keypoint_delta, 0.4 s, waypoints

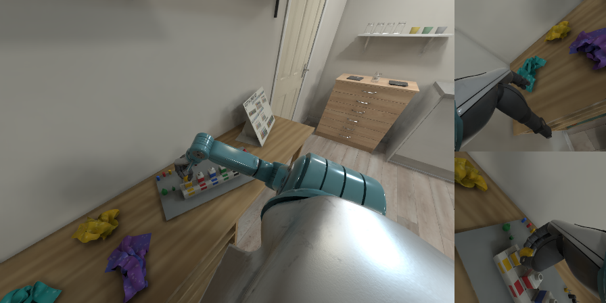R -173 484 444, 1 100 0, -81 1 58, 18, tips 15 30 124, 23 63 125, 6 64 125. L -352 455 -90, 5 100 -3, 86 -6 -50, 96, tips 15 12 123, 21 -106 124, 4 -106 125. Base. Head -60 38. Camera 1370, 0 61 79, 100 0 0

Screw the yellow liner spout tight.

R499500500470500498527500501t501516495i499492498m500493497 L500500500 B500500500
